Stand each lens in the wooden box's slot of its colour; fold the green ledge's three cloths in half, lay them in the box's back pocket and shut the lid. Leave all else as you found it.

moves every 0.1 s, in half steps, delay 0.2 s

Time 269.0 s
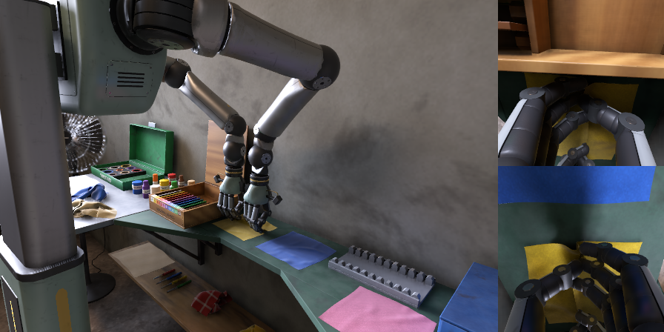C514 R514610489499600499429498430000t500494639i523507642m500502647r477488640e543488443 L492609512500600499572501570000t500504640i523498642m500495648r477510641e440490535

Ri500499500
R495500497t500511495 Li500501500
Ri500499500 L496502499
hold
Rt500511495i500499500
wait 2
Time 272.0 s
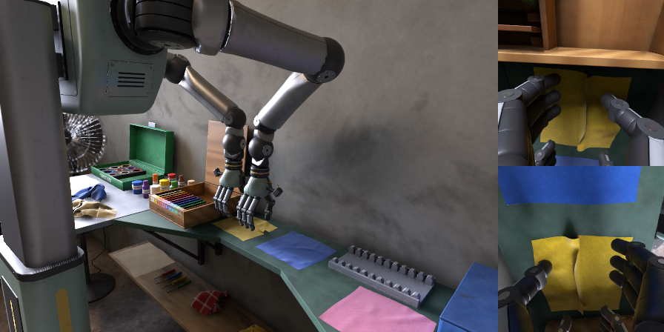C514 R513603489499600499429498430074t500453645i523545646m500545647r477545647e545484442 L492603512500600499572501570051t500535645i523467647m500467646r477467647e439485537

R493498495 L495498497
R493498495 L495498497
R495498495 L495498497
R495498495 L495498497
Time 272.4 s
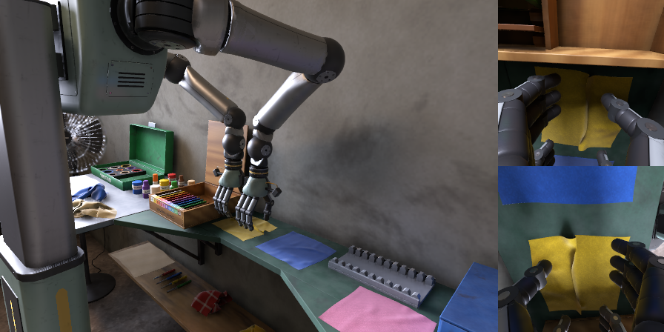C514 R512603488499600499429498430074t500453645i523545646m500545647r477545647e545484442 L492603511500600499572501570051t500535645i523467647m500467646r477467647e439485537

R493498495 L495498497
R493498495 L495498497
R495498495 L493498497
R495498495 L493498497
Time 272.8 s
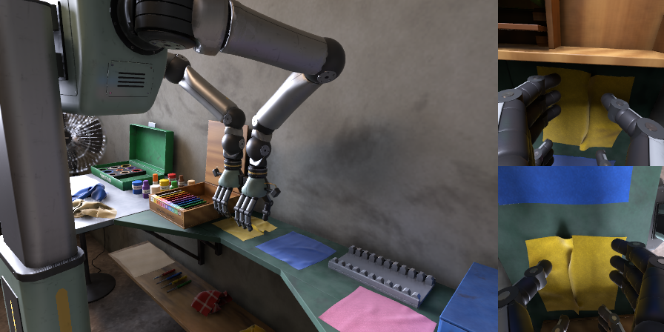C514 R512603487498600499429498430074t500453645i523545646m500545647r477545647e545484441 L491603510500600499572501569051t500535645i523467647m500467646r477467647e439485538

R493498495 L495498497
R493498495 L497500497
L495500497
R495498497 L495498497
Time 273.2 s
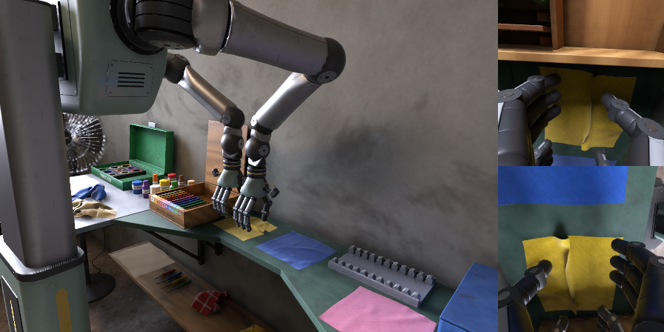C514 R511603486499600499429498430074t500453645i523545646m500545647r477545647e545484441 L490603510500600499572501570051t500535645i523467647m500467646r477467647e438485538

hold
hold
R498502498 L498502498
R498508498 L498508498500498500500
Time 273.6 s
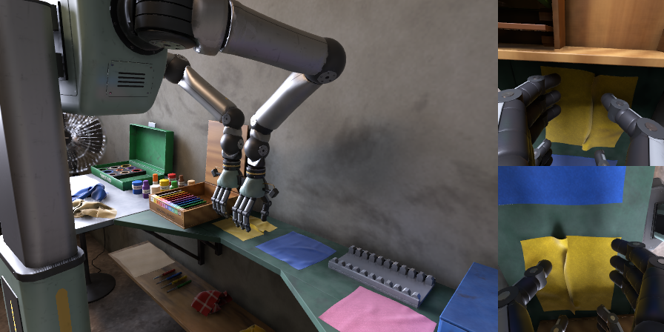C514 R510603486499600499429498430074t500453645i523545646m500545647r477545647e545484441 L490603510500600499572501570051t500535645i523467647m500467646r477467647e438486538

R498512498 L496512499
R498516500 L496516501
R498518500500502498500 L498516500
R496516501 L498516498
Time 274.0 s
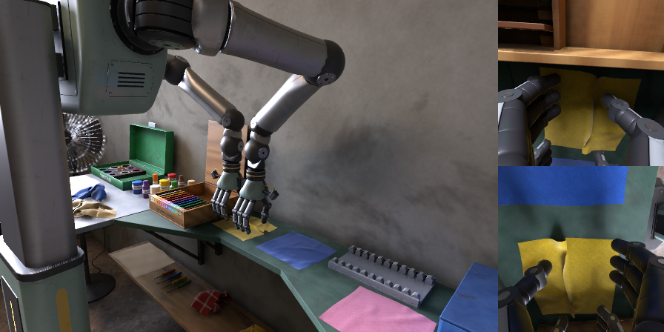C514 R510605486499600499429498430074t500453645i523545646m500545647r477545647e545485441 L490605509499600499571501570051t500535645i523467647m500467646r477467647e439487537

R496510501 L498512498
R498506498 L498508498
hold
R498500498
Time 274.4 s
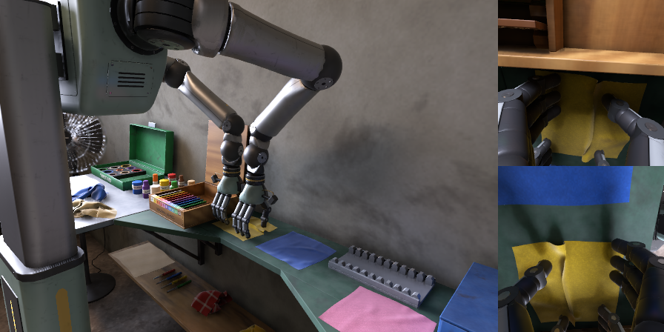C514 R510609486499600498428498431074t500453645i523545646m500545647r477545647e544488442 L490608509499600499571501570051t500535645i523467647m500467646r477467647e439489536

L496498501
hold
hold
hold
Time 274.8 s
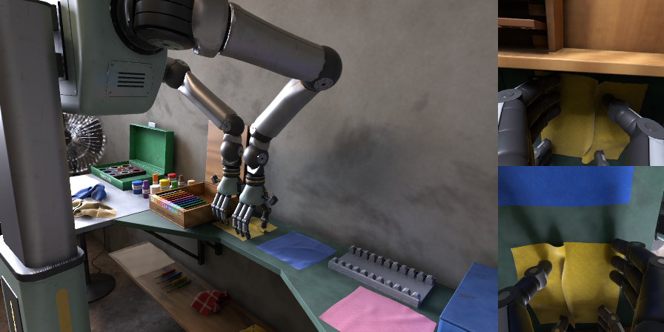C514 R510609486499600499428498431074t500453645i523545646m500545647r477545647e544488442 L490609509499600499571501570051t500535645i523467647m500467646r477467647e439490536

hold
R498500500 L498502498
R498502500 L498504498
L498504498
R498500498 L498506498
hold
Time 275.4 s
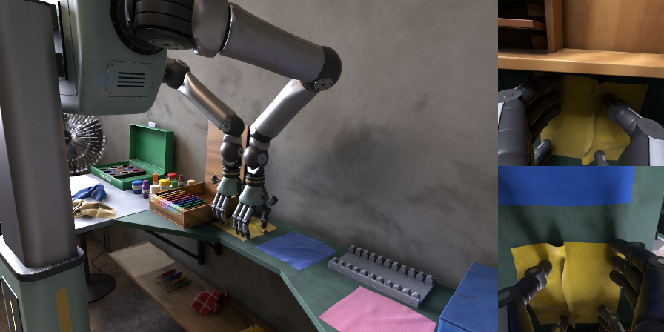C514 R510609486499600499428498431074t500453645i523545646m500545647r477545647e544489442 L490609509500600499571501570051t500535645i523467647m500467646r477467647e439490536

R498502500 L498504498500500502500
hold
hold
Lt500501500
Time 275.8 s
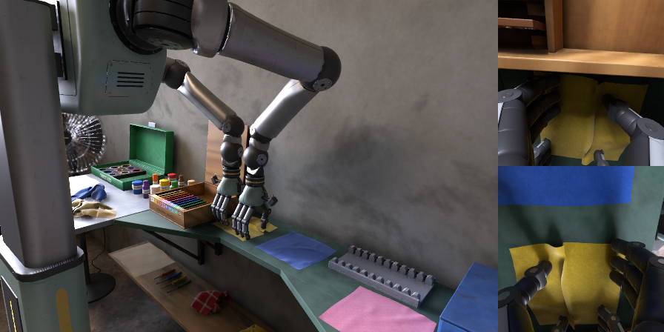C514 R510610486499600498428498431075t500453645i523545646m500545647r477545647e543489442 L490609509499600500571501570051t500535645i523466647m500467646r477466647e439490535

hold
Rt500499500
Rm500501500r500501500
R500502500t500504500i500496500m500497500r500497500 L498504500t500497500i500504500m500503500r500503500
R500502502t500507500i500493500m500493500r500493500 L500504502t500493500i500507500m500507500r500507500
R503502503t500510500i500490500m500489500r500489500 L501504504t500490500i500510500m500510500r500510500
R503502505t500512500i500488500m500488500r500488500 L501504506t500489500i500512500m500512500r500512500
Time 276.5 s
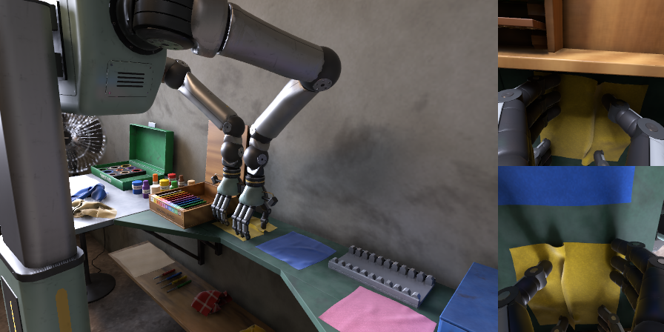C514 R510610486499600499428498431074t500454645i523544646m500545647r477545647e543489442 L490609509499600500571501570050t500535645i523467647m500467646r477467647e439490535

R503502505t500512500i500488500m500488500r500488500 L501504504t500492500i500511500m500505500r500511500
R503502503t500512500i500488500m500488500r500488500 L501506504t500502500i500506500m500505500r500505500
R502502502t500512500i500490500m500488500r500488500 L501506504t500499500i500502499m500501500r500501500
R502502502t500512500i500495500m500489500r500495500 L501504504t500492498i500506498m500504499r500502499
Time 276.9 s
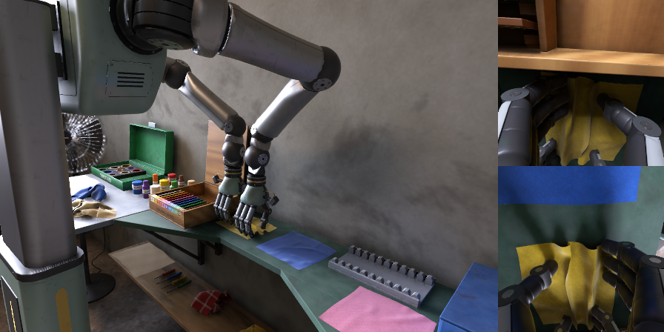C514 R511610487499600499428499431056t500462645i523532647m500535647r477534647e543489442 L491609511499600500571501570033t500528645i523475647m500478646r477478647e440490535

R503502503t500505500i500496500m500494500r500495500 L504504507t500486496i500509497m500506498r500506498
R503502503t500501500i500500501m500499500r500499500 L504504507t500482494i500510497m500508497r500509497
R500504502t500507498i500496499m500496499r500495499 Lt500485495i500508498m500507498r500510497
R502502502t500513496i500493498m500492498r500492498 L500502502t500490497i500506499m500506499r500509498
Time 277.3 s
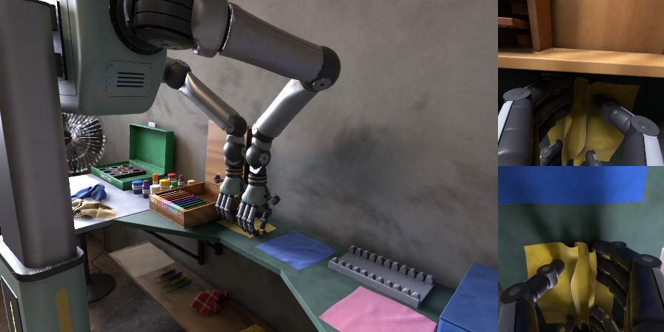C514 R512610488500600499428499431038t500470645i523524647m500526647r477525647e543488443 L492609511498600499571502570021t500521643i523481645m500482645r477479646e440490535

R503502503t500517494i500490497m500490497r500490497 L500502500t500496500
R503500503t500514496i500492498m500491498r500492498 L498502500t500500502i500502501m500502501r500502501
R503500503t500507499i500495500r500496500 L498504500t500503503i500500501
R503500503t500491504i500507502m500505502r500507502 Lt500505503m500500502r500500502
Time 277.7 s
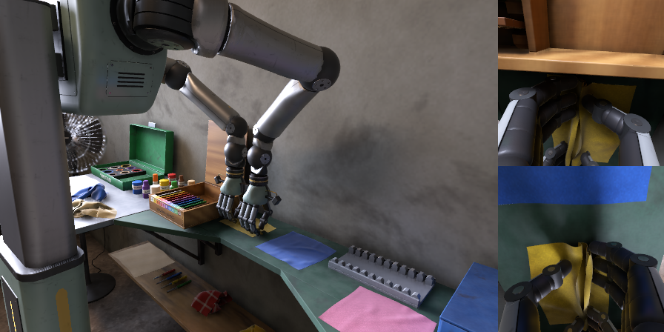C514 R513610489499600499428498431020t500482641i523518645m500520645r477517645e543489443 L492610512498600499571502570004t500510640i523487644m500488644r477488644e440491534

R498498500 L498498500500500500500i500499501
Lm500500501
Rm500505501r500505501 Li500500501m500501500
Rt500495502r500502501
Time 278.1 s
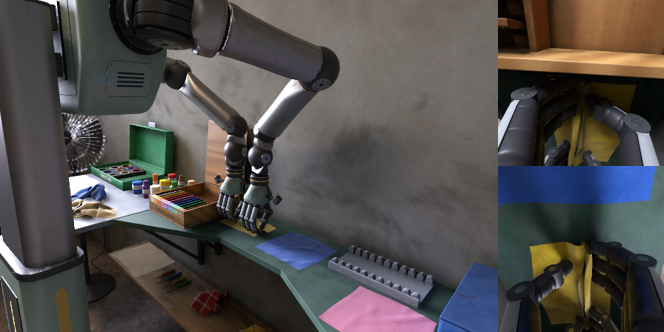C514 R514610489499600499428498431024t500479644i523521646m500520646r477521646e543489443 L492609512498600499571502570008t500514643i523487645m500488646r477488645e440491534

hold
Rt500495501m500503500
Rm500501500 Lt500502501
R500502498t500493501i500502500m500501500r500503500 Li500499501m500499501r500498501
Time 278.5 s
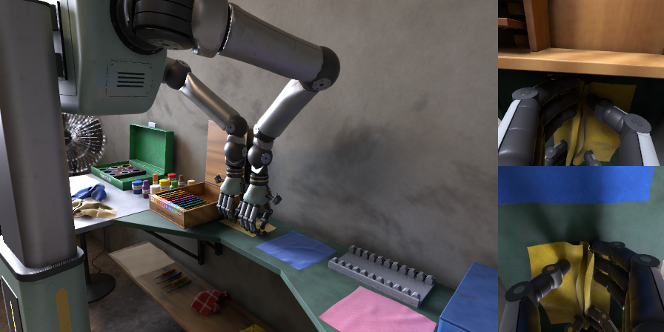C514 R513610489499600499428499431030t500477645i523523646m500524647r477523647e543488443 L492609512498600499571502570008t500514643i523487646m500488645r477489646e440491534

R497502497t500489501i500506500m500504500r500507500 L496502499t500511503i500490502m500490502r500490502
R495502495t500484501i500509500m500508500r500512500 L495502497t500523503i500480502m500480502r500477502
R495502495t500480500i500511500m500511500r500516499 L493502495t500528502i500473501m500475502r500477502
R497502495t500477499i500512500m500512500r500519499 L492504493t500528500i500474499m500477500r500477500
R497502497t500475498i500512500m500512500r500516499 L493504495t500526499i500478498m500476498r500476498
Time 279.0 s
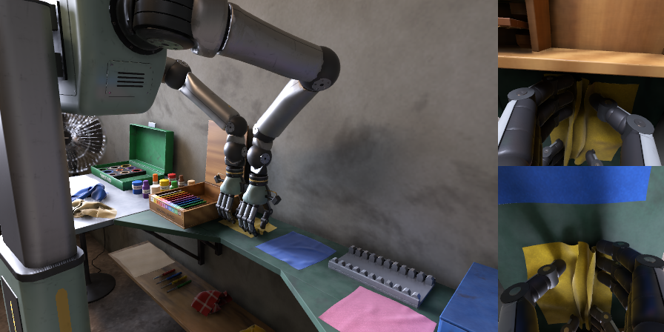C514 R513610489499600499428499430042t500470645i523529646m500529646r477530647e543489443 L492609511499600499571502570026t500522644i523478647m500479647r477478647e440490534

R495502497t500476497i500512500m500516500r500510500 L493504495t500522499m500480498r500479498
R492502493t500488499i500513500m500520500r500507501 L493504497t500518499i500497500m500486498r500485498
R492502491t500496501i500516500m500524499r500507501 L493502497t500514499i500503501m500499500r500499500
R492502491t500501502i500514500m500524499r500507501 L493502497t500502501i500502501r500503501
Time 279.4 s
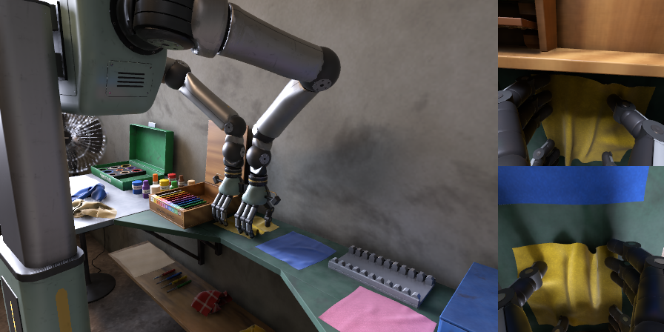C514 R512610488499600499428499431078t500444643i523542646m500540646r477547646e543489443 L491609510499600499571501570074t500544644i523453646m500453646r477453646e440490535

R492502493t500502502i500506500m500519498r500506500 L495502497t500488500i500504500m500507501r500507501
R492502491m500503500r500508500 L493500495t500478500i500507500m500509501r500509501
R490504492i500498500m500493501r500508500 L491502494t500473498i500510500m500510500r500511500
R490502492t500501500m500490501r500509499 L491502494t500479498
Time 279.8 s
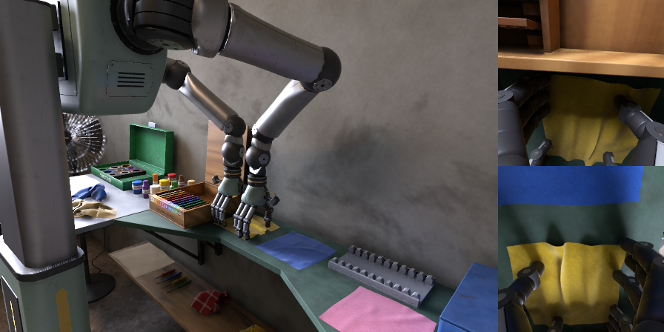C514 R512610487499600499428498431104t500443645i523556647m500565645r477549647e543489442 L491609510499600500571501570076t500549644i523456646m500455646r477454646e439491535

R490502492m500492501r500509499 L491502494i500506500m500507500r500508500
R492502491t500502500r500508499 L493502495t500494500i500505500m500507500r500508500
R492502493m500499500r500501500 L493502497i500504500
R492502493t500506501i500498500m500498500r500495501 L493502497t500501501i500503500
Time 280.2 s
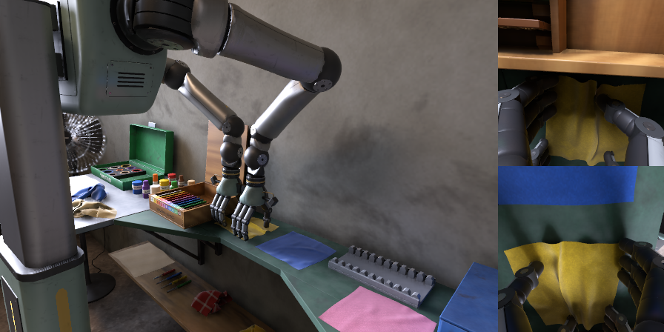C514 R510610486499600499428499431096t500442645i523554647m500556646r477557646e544489442 L489609509498600499571502570046t500527643i523465646m500463646r477462646e439491535

R492502493t500507501r500493501 L493502497t500501501m500503500r500505500
R492502491 L493502495t500501501r500504500
R492504491t500505500 Lt500501501r500503500
R492504491t500503500
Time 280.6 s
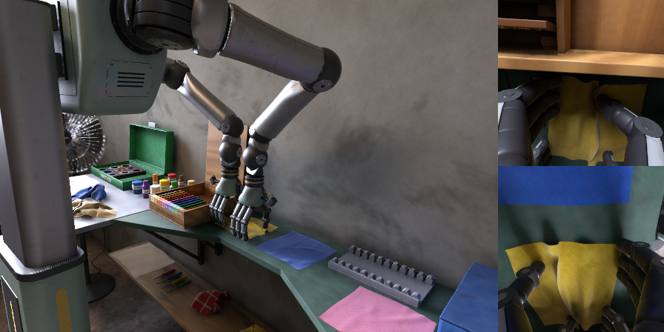C514 R510610485500600499428499431092t500444645i523551647m500554646r477554647e543489442 L489609508499600499571502570043t500528644i523468646m500467646r477466646e439491536

R492502491
Rm500499500
Rt500498500i500503500m500501500r500504500 Lt500501500
Rr500506499
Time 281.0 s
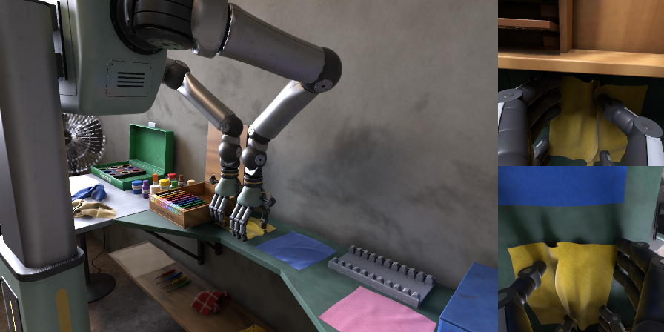C514 R509610484499600499428499431090t500446645i523551647m500553647r477550647e544489441 L488609508499600500571501570044t500529644i523468646m500468646r477467646e439491536

Ri500503500
Rt500498500r500507499
R498502498r500501500 L496502499
R498500498
R498494498 L496498499
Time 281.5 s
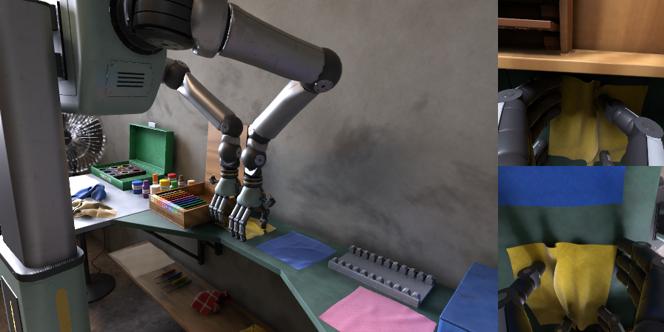C514 R509610484499600499428499431092t500444645i523553647m500554647r477555646e544489441 L488609508499600500571501570044t500529644i523468646m500468646r477467646e439491536

R500486498498500502500 L496490499498500502500
R498474500497500503500r500499500 L498482500497500503500
R493470497497500503500t500501500 L498474498495500503500t500505500i500498500m500499500r500499500
R485474487497500503500 L493472495495500503500t500508500i500495500m500495500r500495500
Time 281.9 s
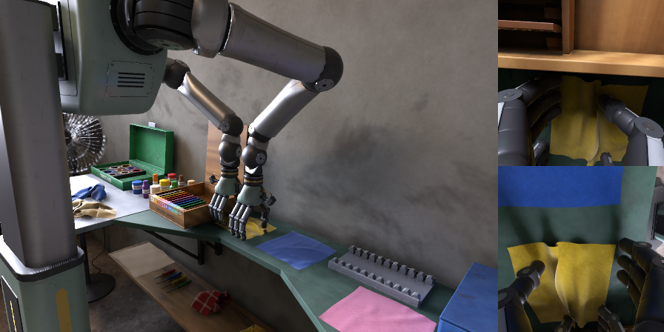C514 R509608484498600498428497431093t500443645i523554647m500554647r477555646e544489441 L488608508498600499571502570044t500530644i523468646m500468646r477468646e439490536

R477480476498500502500 L488474490497500503500t500512500i500492500m500492500r500492500
R469488472 L482484483t500511500i500491500m500491500r500491500
R467494470 L477494480
R467498468 L475498479
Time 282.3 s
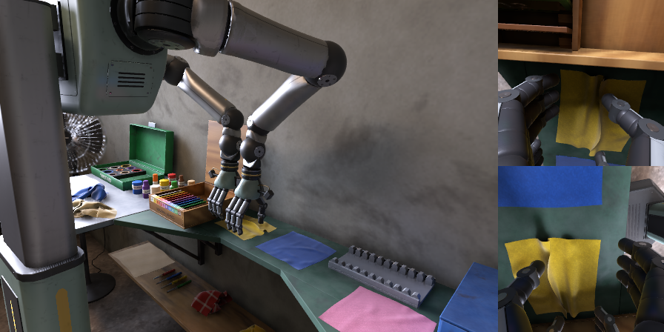C514 R505603481496600496428495431093t500444645i523554647m500554647r477555646e545486439 L487603506496600496571506570057t500538644i523463646m500463646r477463646e438487538

R467498468 L475498477
R467498468 L475498477
R467500470e498504502 L477504478
R470506474 L483514485
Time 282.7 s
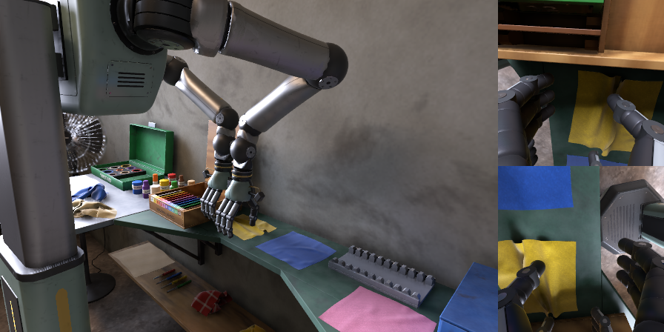C514 R498603474497600496428495431093t500444645i523554647m500554647r477555646e546487438 L482602501496600496571506570067t500543644i523459646m500458646r477458646e436487539

R477514478 L488522490
R487522486 L495522497
R495524497 L498520498
R498520500 L498514498
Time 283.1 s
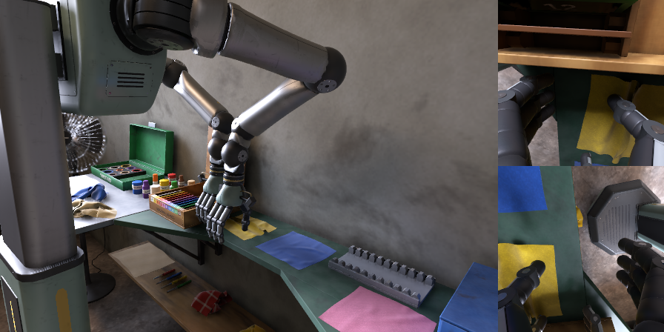C514 R493605469497600496428495431093t500444645i523554647m500554647r477555646e545489438 L479606498496600496571506570067t500543644i523458646m500458646r477458646e436490539

R498510500 L498508498
hold
R498500498 L496500499t500501500
Lt500501501
